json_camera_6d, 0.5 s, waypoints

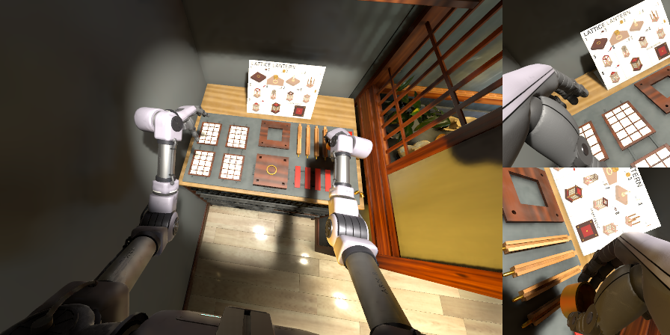R 395 -113 858, 29 23 93, -38 -86 33, 37, tips 15 19 124, 23 70 125, 5 72 125, -12 42 56, -28 39 51. L -208 -171 725, 28 34 90, -21 93 -29, 96, tips 15 12 123, 26 -105 124, 5 -106 125, -16 -106 122, -40 -102 103. Base. Camera 949, 0 -36 -93
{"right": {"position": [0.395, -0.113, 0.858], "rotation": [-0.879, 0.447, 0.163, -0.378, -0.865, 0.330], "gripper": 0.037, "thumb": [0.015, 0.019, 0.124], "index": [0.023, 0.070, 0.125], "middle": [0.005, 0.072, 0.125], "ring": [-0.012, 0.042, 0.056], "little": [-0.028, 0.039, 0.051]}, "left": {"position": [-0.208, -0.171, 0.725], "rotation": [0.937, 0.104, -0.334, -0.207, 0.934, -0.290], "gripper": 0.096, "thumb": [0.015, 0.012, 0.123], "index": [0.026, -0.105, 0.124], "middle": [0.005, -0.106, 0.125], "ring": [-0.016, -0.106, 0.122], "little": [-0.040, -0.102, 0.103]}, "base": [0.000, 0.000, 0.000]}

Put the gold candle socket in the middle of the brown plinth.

{"right": {"position": [0.396, -0.113, 0.857], "rotation": [-0.879, 0.448, 0.165, -0.378, -0.865, 0.331], "gripper": 0.022, "thumb": [0.018, 0.050, 0.115], "index": [0.022, 0.056, 0.121], "middle": [0.005, 0.058, 0.120], "ring": [-0.011, 0.041, 0.056], "little": [-0.027, 0.039, 0.051]}, "left": {"position": [-0.207, -0.171, 0.725], "rotation": [0.937, 0.103, -0.335, -0.207, 0.934, -0.290], "gripper": 0.096, "thumb": [0.015, 0.012, 0.123], "index": [0.026, -0.105, 0.124], "middle": [0.005, -0.106, 0.125], "ring": [-0.016, -0.106, 0.122], "little": [-0.040, -0.102, 0.103]}, "base": [-0.010, 0.058, 0.000]}
